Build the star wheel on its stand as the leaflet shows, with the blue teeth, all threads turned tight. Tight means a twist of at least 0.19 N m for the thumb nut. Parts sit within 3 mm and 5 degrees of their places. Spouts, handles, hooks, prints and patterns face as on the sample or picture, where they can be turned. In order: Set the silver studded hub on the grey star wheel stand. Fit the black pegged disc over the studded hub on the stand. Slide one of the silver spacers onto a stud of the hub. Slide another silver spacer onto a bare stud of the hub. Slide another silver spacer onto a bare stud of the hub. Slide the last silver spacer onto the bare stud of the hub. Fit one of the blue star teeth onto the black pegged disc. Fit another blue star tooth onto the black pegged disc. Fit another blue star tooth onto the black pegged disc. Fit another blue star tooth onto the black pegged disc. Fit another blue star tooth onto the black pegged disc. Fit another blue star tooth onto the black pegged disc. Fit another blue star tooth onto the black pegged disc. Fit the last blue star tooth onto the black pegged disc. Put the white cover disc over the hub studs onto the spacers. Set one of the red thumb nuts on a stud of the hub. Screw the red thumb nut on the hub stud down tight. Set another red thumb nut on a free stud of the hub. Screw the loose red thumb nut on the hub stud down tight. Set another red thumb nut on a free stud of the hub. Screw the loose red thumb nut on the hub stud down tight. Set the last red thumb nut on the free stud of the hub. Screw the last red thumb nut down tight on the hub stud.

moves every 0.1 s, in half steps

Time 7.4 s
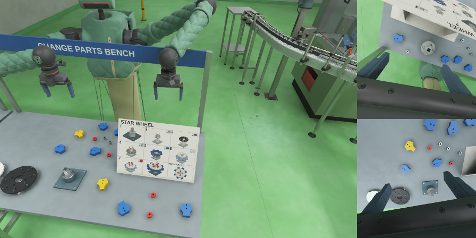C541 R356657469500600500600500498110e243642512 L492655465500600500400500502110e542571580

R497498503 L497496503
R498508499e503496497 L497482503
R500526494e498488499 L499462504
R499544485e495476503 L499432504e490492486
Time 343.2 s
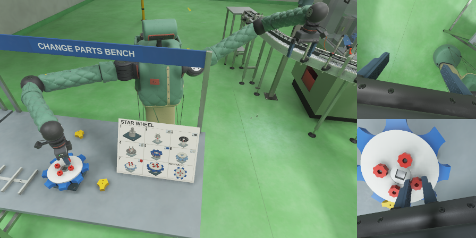C541 R367717413500600500465500594023e292669514 L668618519500600500401500487110e648613634

R503496505500612500500
R503496505500612500500
R503496505500606500500
R503496505500566500500
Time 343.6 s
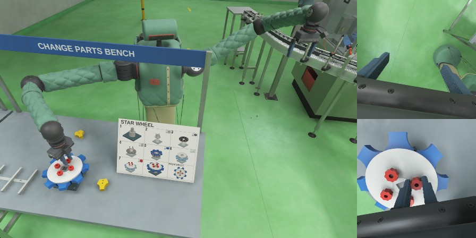C541 R367717413500600500534500594023e292669514 L668618519500600500401500487110e648613634

R501496504500528500500
hold
hold
R499498502500500500500
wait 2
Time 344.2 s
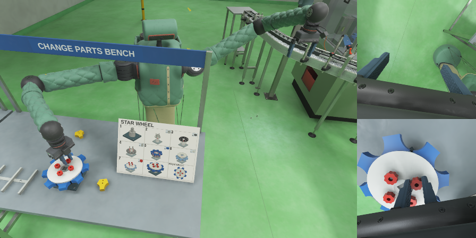C541 R367718413500600500546500589023e292669514 L668618520500600500401500486110e648613634

hold
R499498502500500500500
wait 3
R499498502500498500510
R501498503500492500500
R501498503500478500500
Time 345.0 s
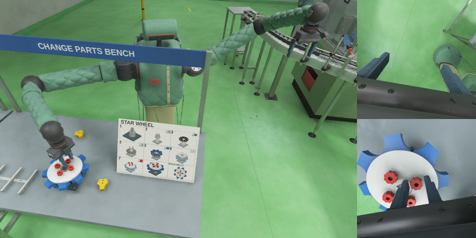C541 R367718413500600500542500591033e292669514 L668618519500600500401500486110e648613634

R501498503500442500500
R499498504500406500500
R499498504498390499500
R497498501498386499500e504500495
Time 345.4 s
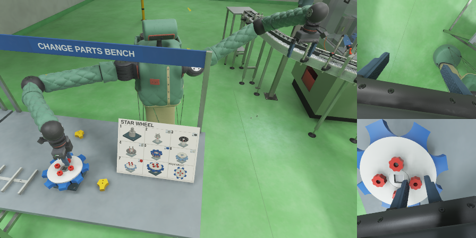C541 R368718413500600500477500597033e292670514 L668618519500600500401500486110e648613634

R497498501500386500500
R499496502500384500500
R499498502500386500500e504498493 Le501498490
R499498502500386500500
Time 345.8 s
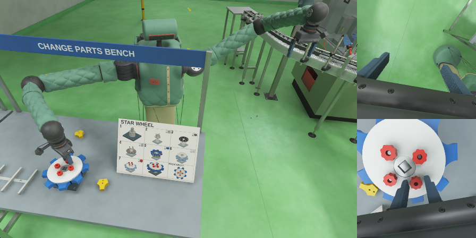C541 R367718413500600500412500548033e292670514 L668618519500600500401500487110e648613634

R499498502500386500500
R499498502500384500500
R497498501500386500500e503498497
R497498501500388500500
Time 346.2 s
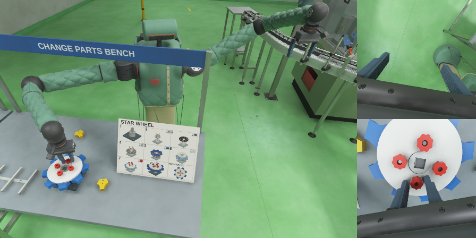C541 R367718413500600500406500466033e292670514 L668618519500600500401500487110e648613634

R499496502501386498500
R499498502501386498500
R499498502500384500500e504500495
R499498502498386499500
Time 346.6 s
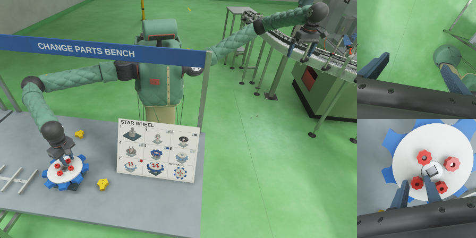C541 R367718413500600500453500412033e292670514 L668618519500600500401500486110e648613634

R499496502500388500500
R497498503500386500500e504500495
R497498501500386500500
R497498501500384500500
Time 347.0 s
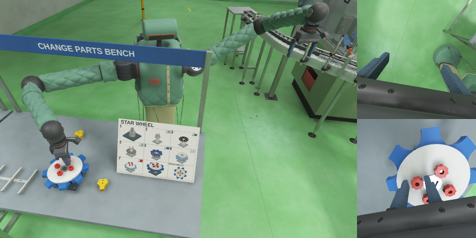C541 R367718413500600500544500410033e291670514 L668618519500600500401500486110e648613634

R499500502500386500500
R499496502501388498500e504496493 Le501498492
R499498502500386500500
R499496502500386500500
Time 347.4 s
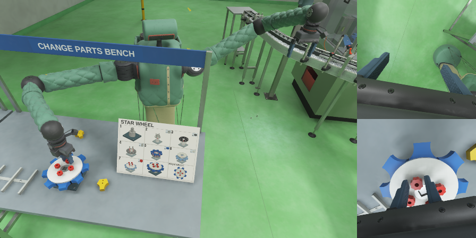C541 R367717413500600500592500462033e292670514 L668618519500600500401500487110e648613634

R499498502500384500500
R497498501500394500500
R497498501500432500500e502498494
hold
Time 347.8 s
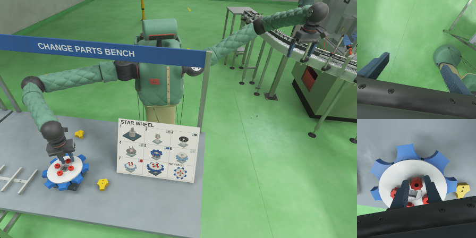C541 R367717413500600500594500533033e292670514 L668618519500600500401500486110e648613634

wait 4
R499498502
hold
hold
R499498502500506500467
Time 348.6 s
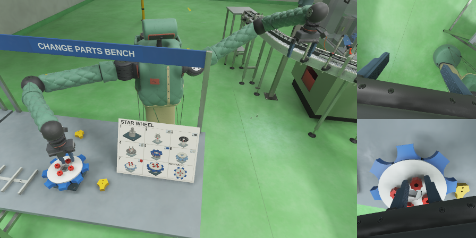C541 R367718413500600500595500532033e292670514 L668618519500600500401500486110e648613634

R499498502500520500500
R499498502500556500500
R499498502500592500500
R499498502500610500500e502498494 Le501498492
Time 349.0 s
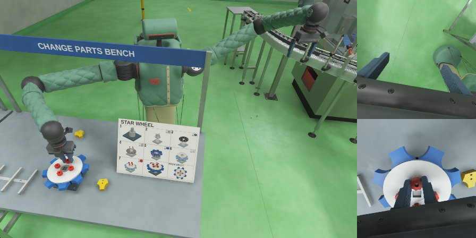C541 R368718413500600500600500494023e292670514 L668618519500600500401500486110e648613634

R497498501500612500500
R497498501500616500500
R497498501500614500500
R497498501500614500500e502496494 Le501498492
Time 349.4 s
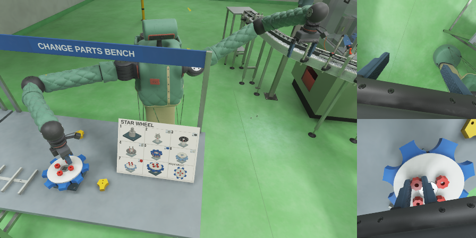C541 R368718413500600500563500423023e292670514 L668618519500600500401500486110e648613634

R497498501500616500500
R497498503500614500500
R497498503500614500500
R497498503500614500500
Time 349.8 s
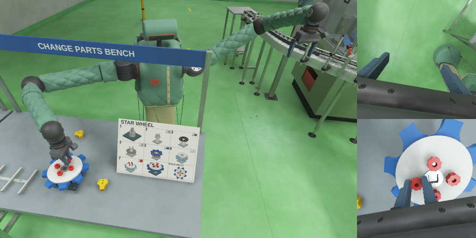C541 R368718413500600500494500400023e292670514 L668618519500600500401500486110e648613634

R497498503500614500500e506498494
R499498504500616500500
R498498506500612500500
R498498506502612501500e504498493 Le501498490
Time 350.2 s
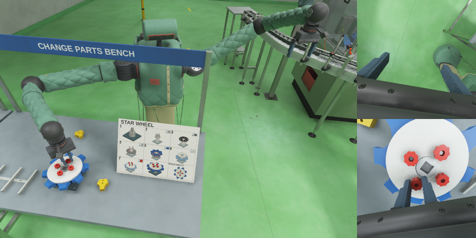C541 R368718413500600499416500445023e292670514 L668618519500600500401500486110e648613634

R498498506502616501500
R500498506500614500500
R500498506500616500500
R500498506502614501500e504498495
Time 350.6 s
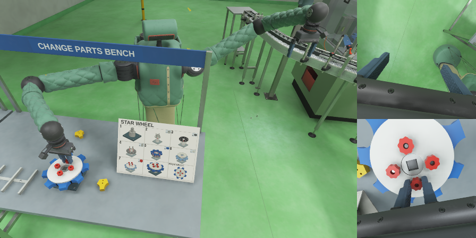C541 R367718413500600499403500525023e292670514 L668618519500600500401500487110e648613634

R500498506501616498500
R502498507501614498500
R503498505501614498500
R503496505501614498500e506496494
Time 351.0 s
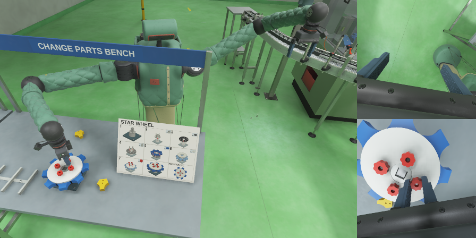C541 R367718413500600500455500590023e292670514 L668618519500600500401500487110e648613634

R503496505501612498500
R503496505500612500500
R503496505500606500500
R503496503501566498500
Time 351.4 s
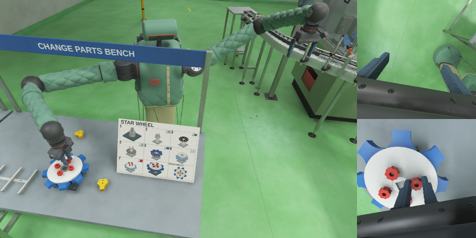C541 R367718413500600500534500594023e292670514 L668618519500600500401500487110e648613634

R501496503500526500500
hold
hold
R501498503500494500510
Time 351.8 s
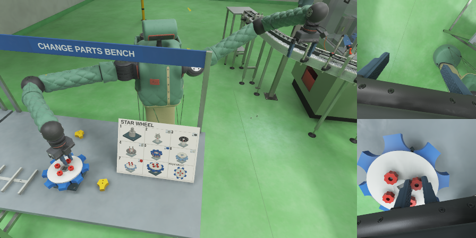C541 R367718413500600500545500590023e292670514 L668618519500600500401500486110e648613634

R501498503500482500500
R501500503500448500500e504496495
R499500502500412500500
R499498502500396500500
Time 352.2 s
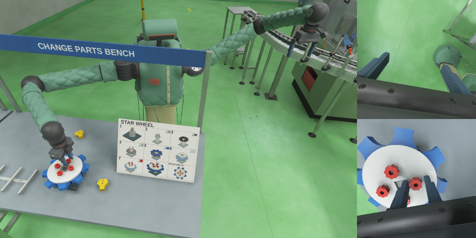C541 R368718413500600500511500599033e292669514 L668618519500600500401500486110e648612634

R499496502500392500500
R497498501500394500500
R497498501500394500500e503498497
R499498502501394498500
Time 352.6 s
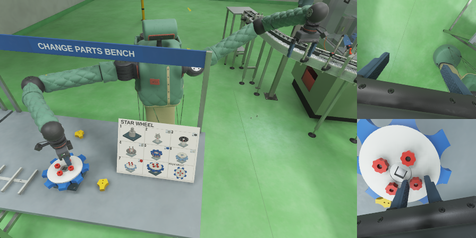C541 R367718413500600500437500577033e292670514 L668618519500600500401500486110e648612634

R499496502500394500500
R499500504500392500500
R499496502500392500500e502496494 Le501498490
R497498501500394500500
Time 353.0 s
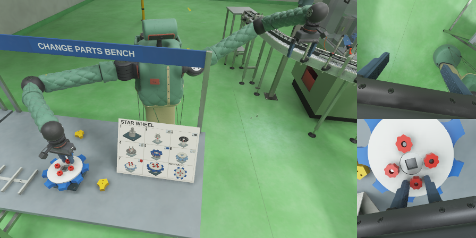C541 R368718413500600500400500510033e292670514 L668618519500600500401500486110e648612634

R497496501500394500500
R499498502501392498500
R499498502501392498500
R499498502500392500500e502498494
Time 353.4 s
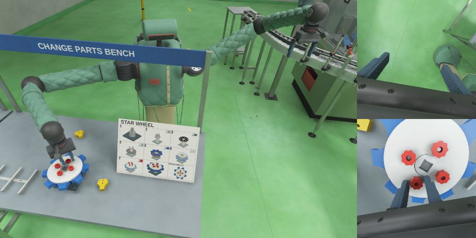C541 R368718413500600501422500437033e292670514 L668618519500600500401500486110e648612634

R499498502498392499500
R499498502498392499500
R497498501500392500500
R497498501500392500500e504498493 Le499496489
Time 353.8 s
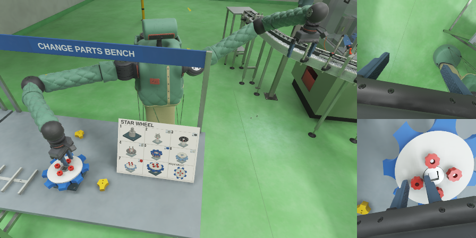C541 R367718413500600500490500400033e292670514 L668618520500600500401500486110e648612634

R499498502500394500500 Le504506489
R499498502500392500500
R499498502500392500500
R499498504500392500500
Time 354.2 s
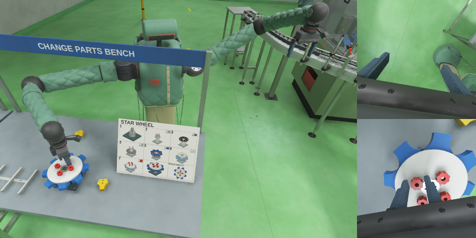C541 R368718413500600500564500423033e292670514 L668618519500600500401500486110e648613634

R499498504500400500500e502498492
R497496501500436500500
R497496501500476500500
R499498502
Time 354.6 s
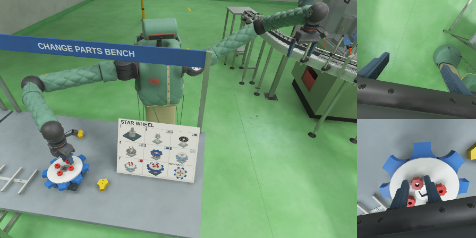C541 R367718413500600500592500460033e292670514 L668618519500600500401500486110e648613634

hold
R499498502500500500467
hold
hold
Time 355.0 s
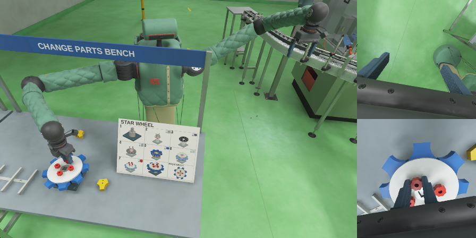C541 R368718413500600500592500461023e292670514 L668618519500600500401500486110e648613634

hold
R497498501500508500500
R497498501500542500500
R497498501500580500500
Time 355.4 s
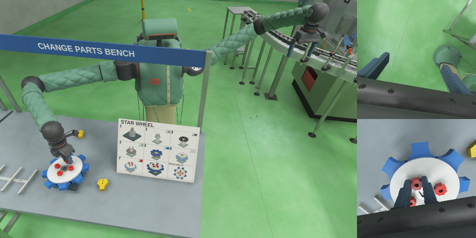C541 R368718413500600500590500456023e292670514 L668618519500600500401500486110e648613634

R497498501500602500500
R497498501500604500500e502496494 Le501498492
R497498501500606500500
R497498503500606500500
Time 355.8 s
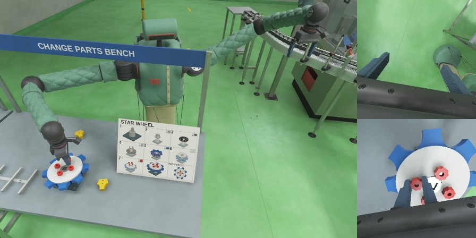C541 R368718413500600500529500404023e292670514 L668618519500600500401500486110e648613634

R497498503500604500500
R497498503500604500500
R499498504500604500500e504496493 Le501498490
R499498504500606500500
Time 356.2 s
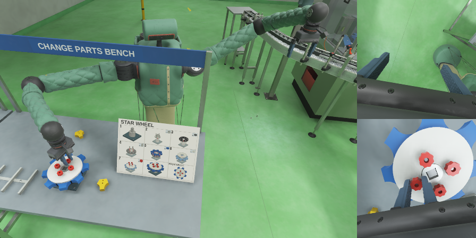C541 R368718413500600500463500407023e292670514 L668618519500600500401500486110e648613634

R499498504500602500500
R499498504500602500500
R498498506500606500500
R500498506500604500500e506498494
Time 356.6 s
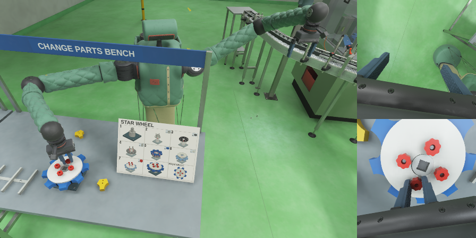C541 R367718413500600500406500467023e292670514 L668618519500600500401500487110e648613634

R500498506500604500500
R500498506500602500500
R500496506500604500500e504498493
R502496507500602500500
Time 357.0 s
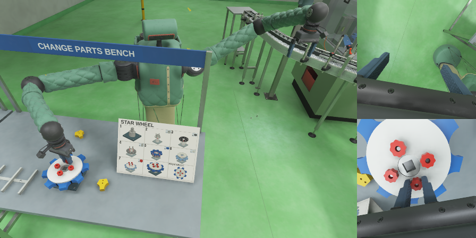C541 R367718413500600500409500541023e291670514 L668618519500600500401500487110e648613634

R503496505502586501500
R503496505502568501500
R503496505500558500500
R500496506500552500500
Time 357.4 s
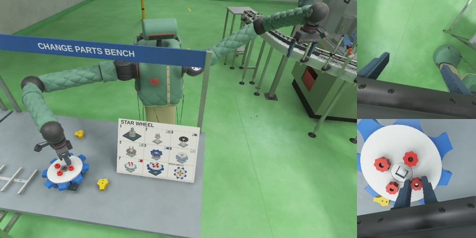C541 R367718413500600499443500582023e292670514 L668618519500600500401500487110e648613634

R500496506502534501500
hold
hold
hold
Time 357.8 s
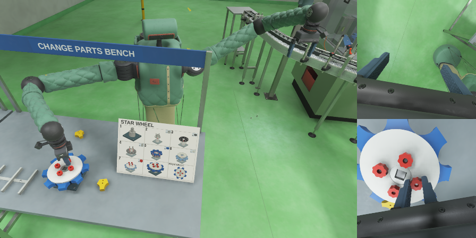C541 R367718413500600500456500590023e292670514 L668618519500600500401500486110e648613634

R499496504500496500500
R497496503500490500500
R497496501500490500500
R497496501
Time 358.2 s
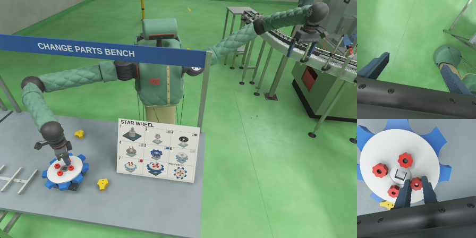C541 R367718413500600500452500588023e292670514 L668618520500600500401500487110e648613634

hold
hold
hold
R499496502500500500515
hold
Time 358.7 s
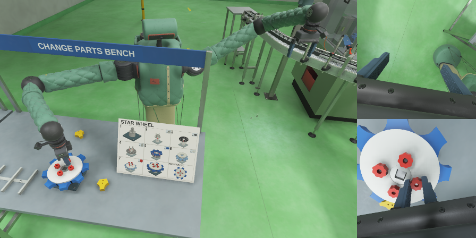C541 R367718413500600500452500587026e292670514 L668618519500600500401500487110e648613634

hold
hold
R499492502
R497480501e504490493 Le501498492
